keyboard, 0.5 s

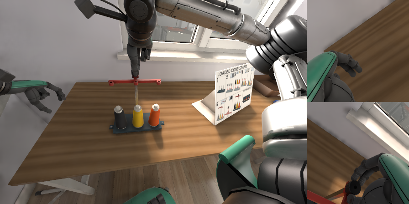R -50 184 355, 0 100 1, -11 -1 99, 24, tips 16 27 124, 25 67 125, 6 65 125, -10 43 56, -22 42 50. L -376 333 298, 22 98 -1, -3 0 -100, 58, tips 15 -10 125, 24 -83 126, 6 -83 126, -10 -40 66, -22 -40 59. Base. Head -28 34. Camera 476, 6 69 72, 100 -9 0

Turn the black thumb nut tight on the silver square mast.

R> d1 q55 l1 z12 thumb -1 -7 0 index 0 6 0 middle 0 6 0 ring 0 -2 6 little 0 -1 4
